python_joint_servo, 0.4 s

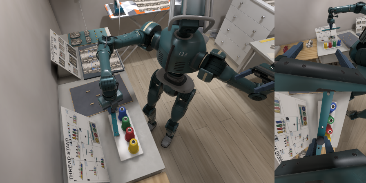R joints 102 15 -93 66 -79 95 158, 549 -66 337, 0 0 -100, -96 28 0, 25. L joints 139 127 -60 125 -40 94 -32, 172 386 550, 78 -54 -33, -63 -68 -38, 110. Torso joints 498. Base. Camera 830 314 1080, -48 -38 -79, -63 77 1
right.servo_j([1.784, 0.258, -1.625, 1.159, -1.385, 1.653, 2.761])
right.gripper.move(0.025)
left.servo_j([2.421, 2.222, -1.047, 2.182, -0.693, 1.641, -0.560])
left.gripper.move(0.110)
torso.move(0.498)
base.move(0.000, 0.000, 0.000)

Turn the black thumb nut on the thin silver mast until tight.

right.servo_j([1.780, 0.261, -1.618, 1.164, -1.391, 1.654, 2.640])
right.gripper.move(0.000)
